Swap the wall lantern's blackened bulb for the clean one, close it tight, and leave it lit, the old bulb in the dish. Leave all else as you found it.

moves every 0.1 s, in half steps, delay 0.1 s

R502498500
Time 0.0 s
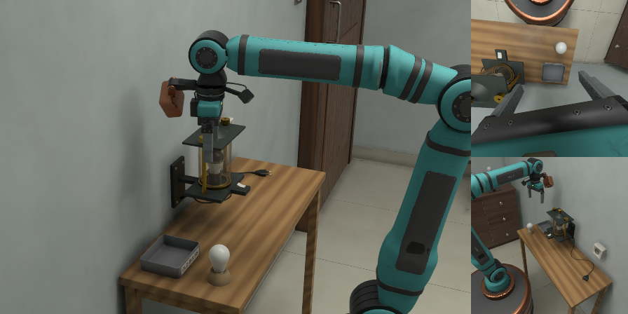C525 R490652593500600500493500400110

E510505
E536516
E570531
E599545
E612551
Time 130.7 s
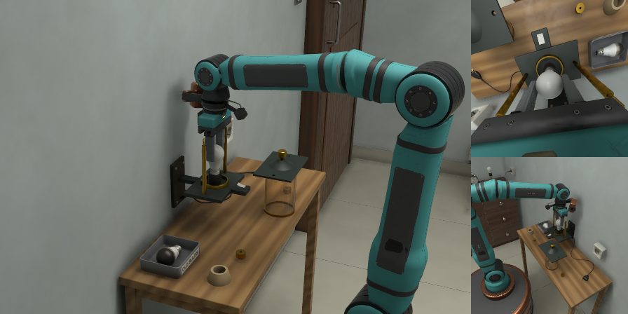C525 R491680646500600500451500413048

R502502499500642500500
R501502501500642500500
R502502501500642500500
R502502501500640500500
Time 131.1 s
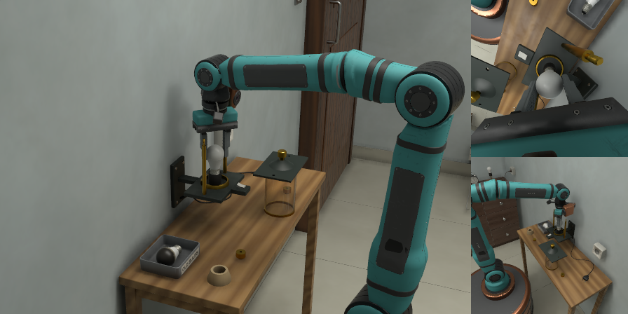C525 R491680646500600500403500475048

R502502500500640500500
R502502500500640500500
R502502501500640500500
R503502501500640500500
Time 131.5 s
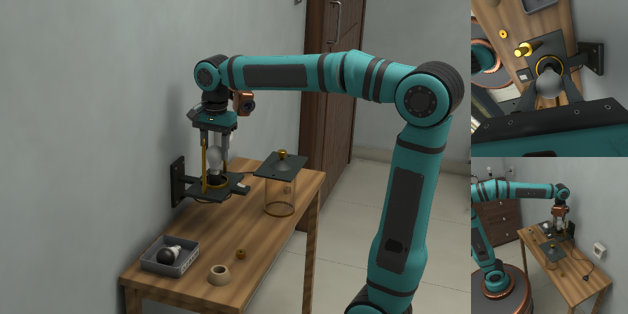C525 R491680646500600500414500552048

R503502500500642500500
R503502500500642500500
R503502499500642500500
R504502499500640500500
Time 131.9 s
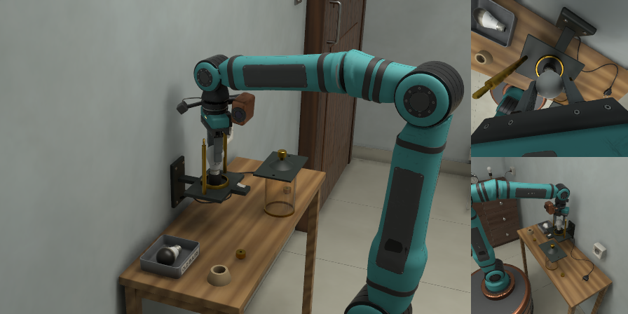C525 R491680646500600500478500598048

R504502500500612500500
R504502500500570500500
hold
hold
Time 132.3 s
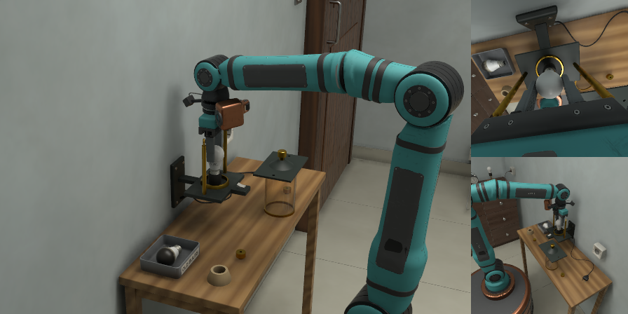C525 R491680646500600500536500593048

hold
hold
R504502499500454500510
R504502499500408500509
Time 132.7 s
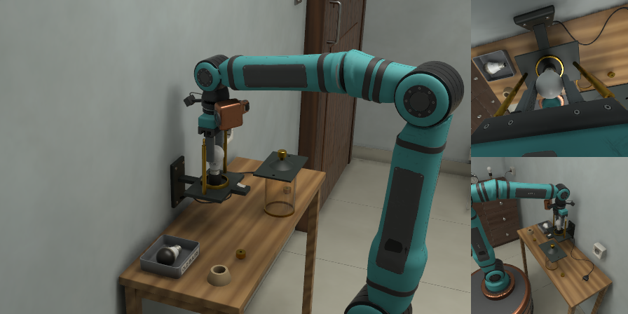C525 R491680646500600500537500593048

R504500499500370500500
R502496500502360500500
R502496498502358500500
R500498498502358500500
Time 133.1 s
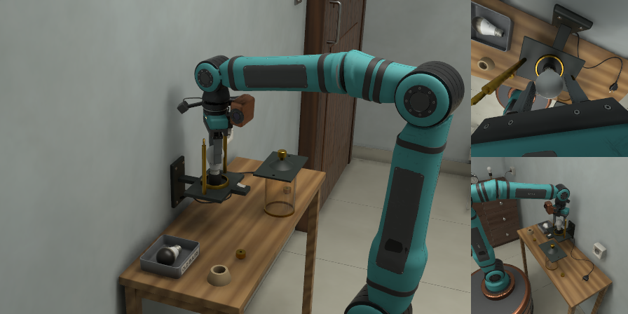C525 R491681646500600500468500595057

R501498498500358500500
R501498498500356500500
R501496499500356500500
R502496499500356500500
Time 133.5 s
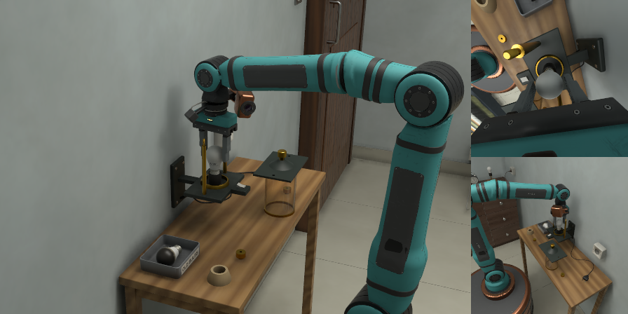C525 R491681646500600500409500541057

R502496499502358499500
R502498500502358500500
R502498498502358502500
R503498499499356502500
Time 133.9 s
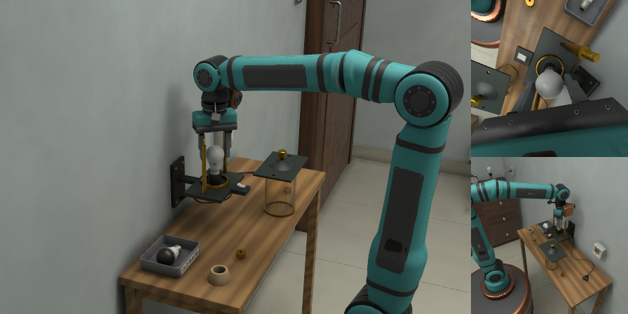C525 R491680646501600500408501461057

R503496499499356502500
R503496500500356500500
R502498499500358500500
R502498499500358500500
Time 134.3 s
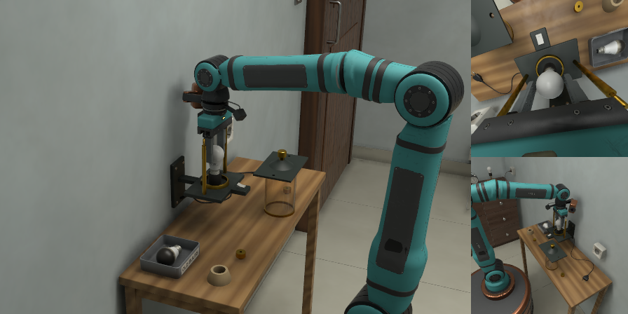C525 R491680646500600500466500406057

R502498498500358500500
R502496498500356502500
R502496498500356502500
R503498499500356500500
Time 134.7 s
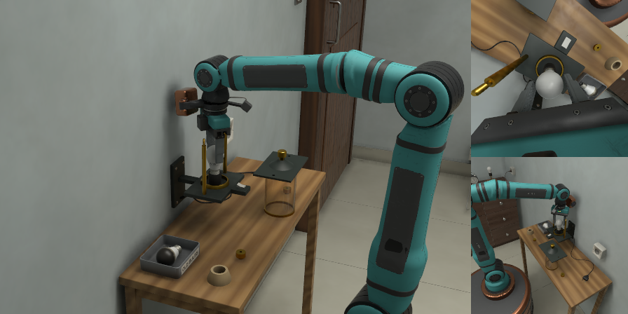C525 R491680646500600500546500411057

R501498498500358500500
R501498499500358500500
R502496499500360500500
R502498499500394500500
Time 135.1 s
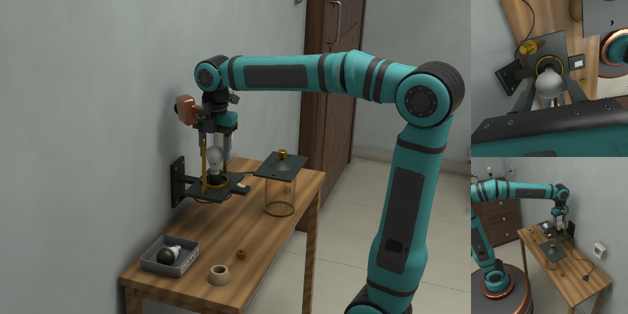C525 R491680646500600500596500473057

R502498500500438498500
hold
hold
hold
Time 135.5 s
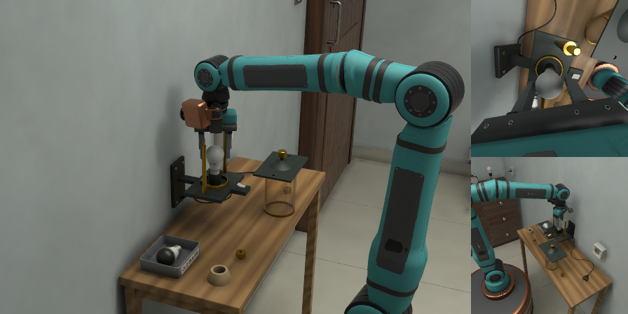C525 R491680646500600500599500511057

hold
R502498498500510502495
R500498498500526502500
R502498498500562502495
R502498498500600500500
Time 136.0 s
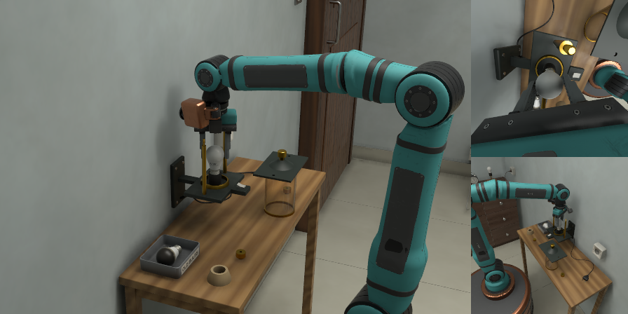C525 R491680646500600500600500502049

R502498498500626500495
R502498500500638500500
R502498499500640500500
R502498499500642500500
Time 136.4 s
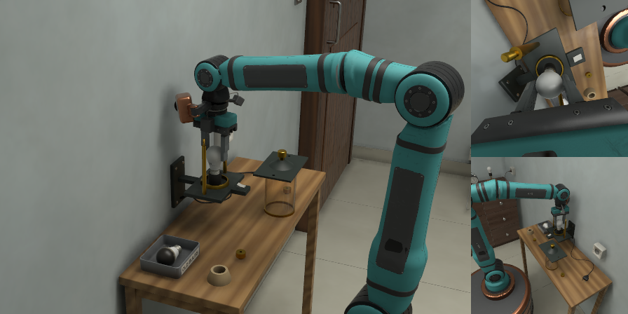C525 R491680646500600500578500438048

R501498499500640500500
R503498499500640500500
R503498499500640500500
R502498498500642500500
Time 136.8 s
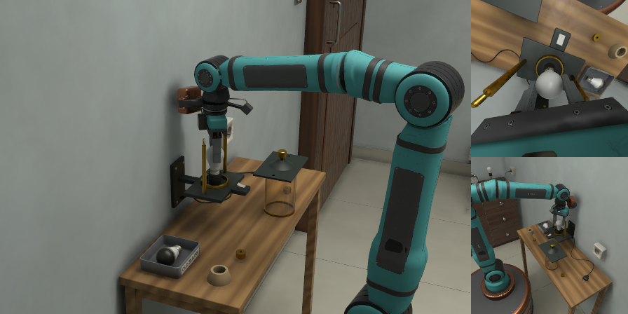C525 R491680646500600500509500400048

R502498500500642500500
R502498500500642500500
R502498499500640500500
R502498499500640500500
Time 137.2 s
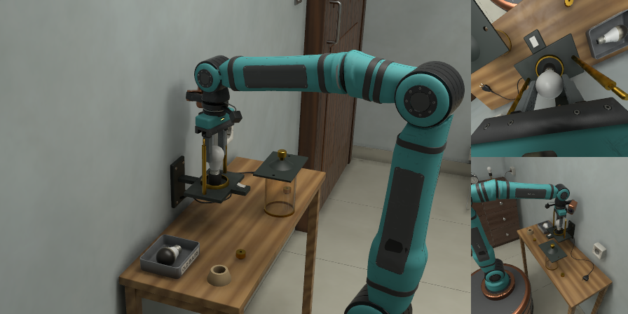C525 R491681646500600500433500425048

R501498499500640500500
R503498499500642500500
R502498501500642500500
R502498500500642500500
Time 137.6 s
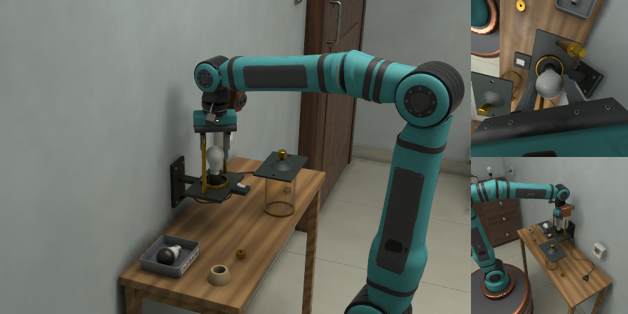C525 R491681646500600500400500497048

R502498500500640500500
R502498499500640500500
R502498499500640500500
R503498500500640500500
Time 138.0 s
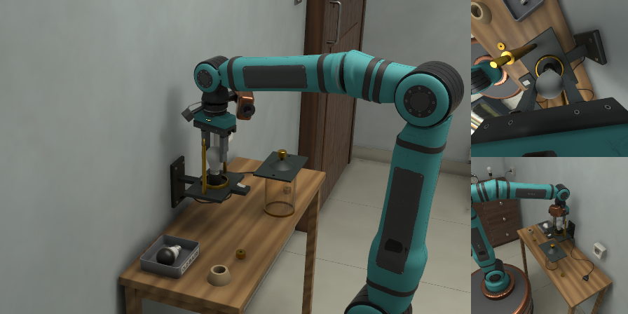C525 R491681646500600500429500570048

R503498500500642500500
R503498499500642500500
R502498501500638500500
R502498500500604500500
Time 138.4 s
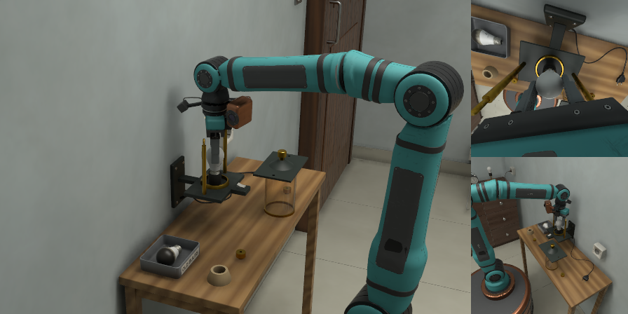C525 R491681646500600500502500600048

R502498500500560500500
hold
hold
hold
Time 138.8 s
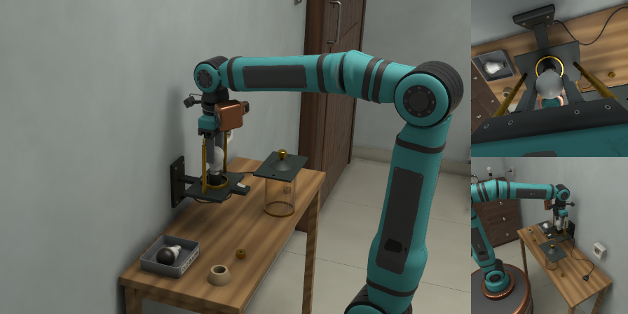C525 R491681646500600500537500593048

hold
R502498499501454502510
R502498499501408502509
R504498499500372500500
R504498497502360500500
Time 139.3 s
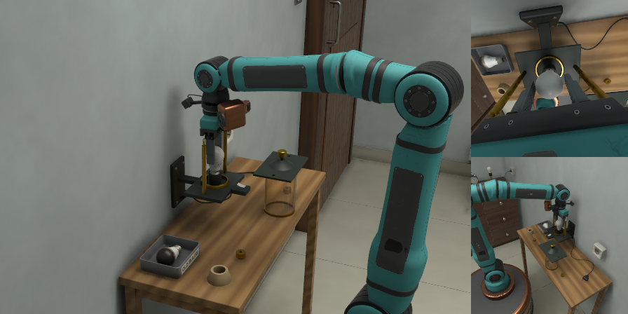C525 R491681646500600500518500598057

R502498498502358500500
R502498498502356500500
R503498499500356500500
R501498498501356498500
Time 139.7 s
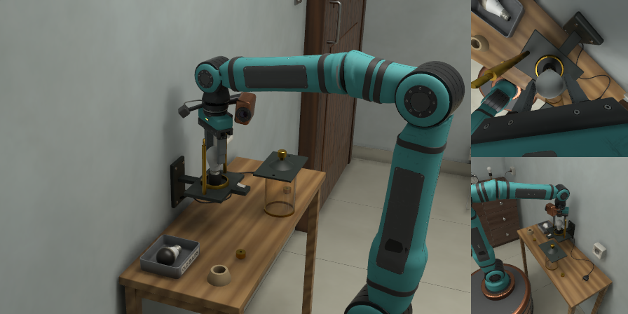C525 R491681646500600500441500581057

R502498499500358500500
R502496499500358500500
R502496499500358500500
R502498500502356500500
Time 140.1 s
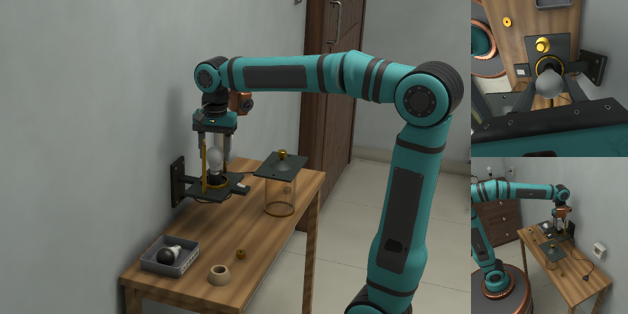C525 R491681646500600499401500512057

R502498498502356502500
R503498499501356503500
R501496498499358502500
R501498498500358500500
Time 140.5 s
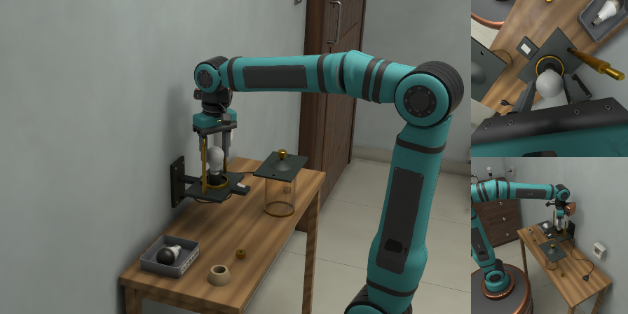C525 R491681646500600500424500435057

R502498499500358500500
R502498499500356500500
R502496500500356500500
R502498498500356500500
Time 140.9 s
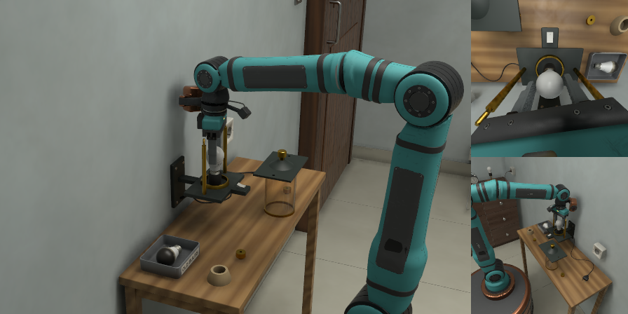C525 R491681646500600500496500400057

R502498498500358502500
R503498499499358502500
R501498498500358500500
R501498499500356500500
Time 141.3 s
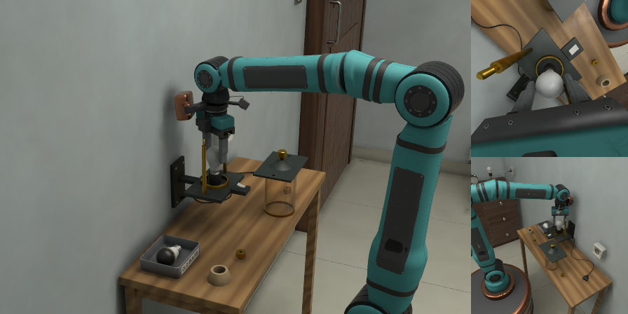C525 R491681646500600500571500429057

R502498499500360500500
R502496499500394500500
R502496498500438500500
R502498498
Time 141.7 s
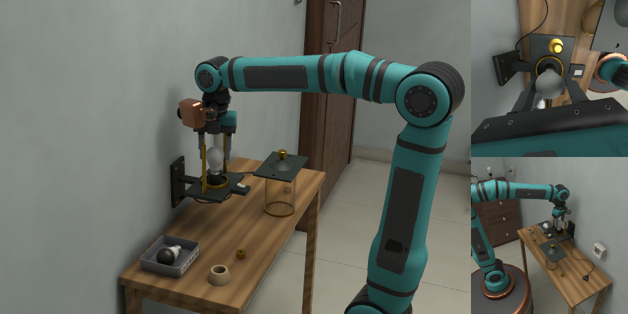C525 R491681646500600500600500500057

hold
hold
hold
R502498498500510500495
R502498498500526500500
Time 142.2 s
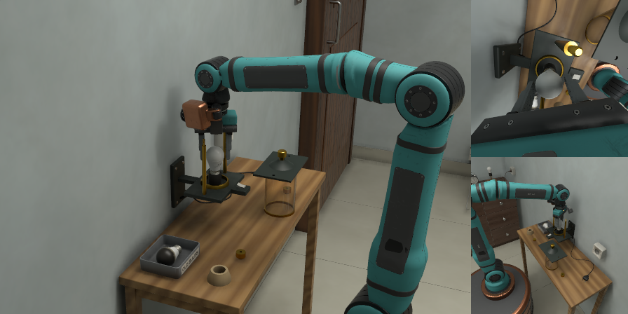C525 R491681646500600500599500511057

R502498498500564500500
R500498498500600500495
R500498500500626500500
R502498500500638500495
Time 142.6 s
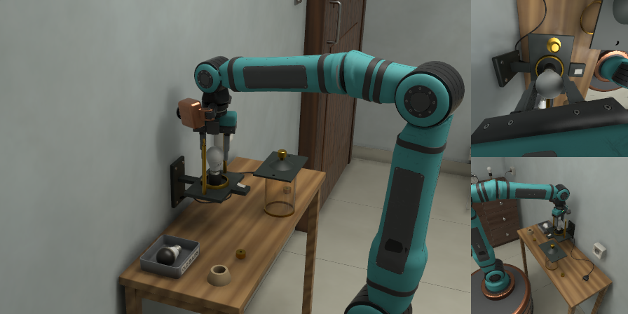C525 R491681646500600500598500482049

R502498499500640500500
R502498499500642500500
R501498499500640500500
R503498499500640500500
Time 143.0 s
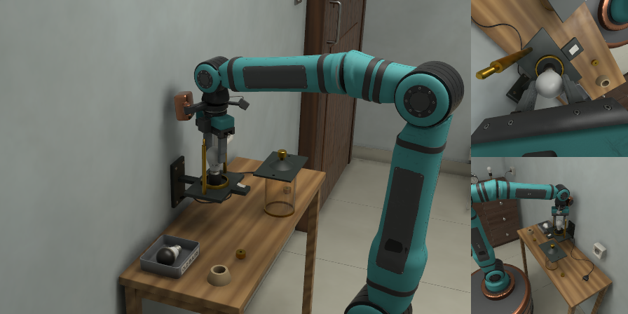C525 R491681646500600500556500417048

R503498499500640500500
R502498498500642500500
R502498500500642500500
R502498500500642500500
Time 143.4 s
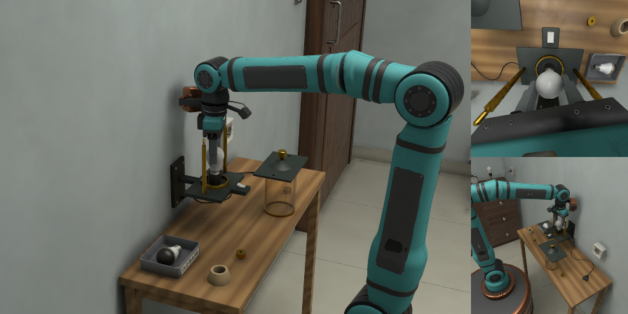C525 R491681646500600500478500402048

R502498499500640500500
R502498499500640500500
R503498500500640500500
R503498499500642500500
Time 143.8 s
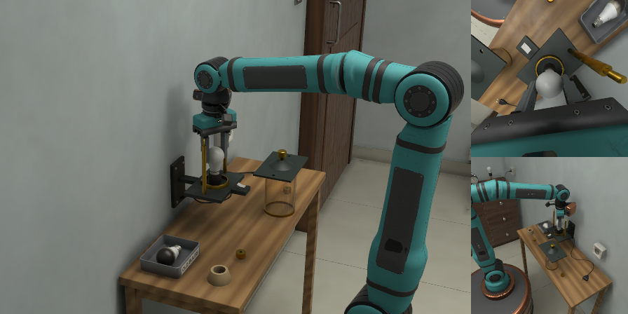C525 R491681646500600500414500449048

R503498499500642500500
R502498500500640500500
R502498500500640500500
R502498499500640500500
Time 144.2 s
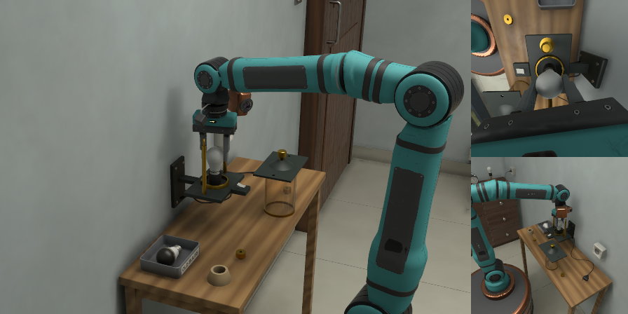C525 R491682646500600500404500527048

R502498499500642500500
R502498499500642500500
R503498500500642500500
R503498499500640500500
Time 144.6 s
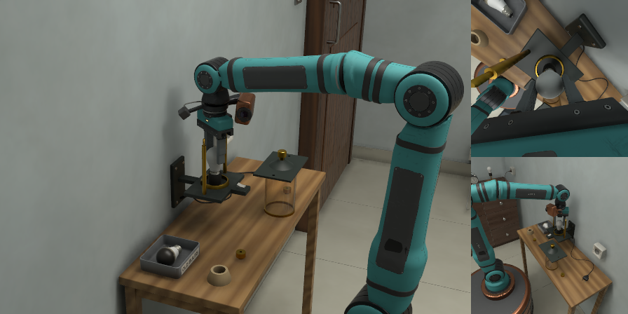C525 R491682646500600500454500589048

R502498501500638500500
R502498500500604500500
R502498500500560500500
hold
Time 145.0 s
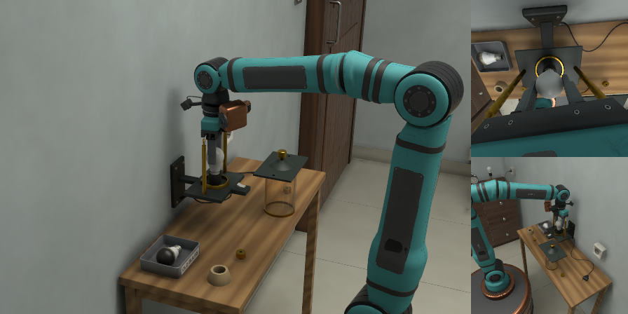C525 R491682646500600500528500596048

hold
hold
hold
R502498499500454500510
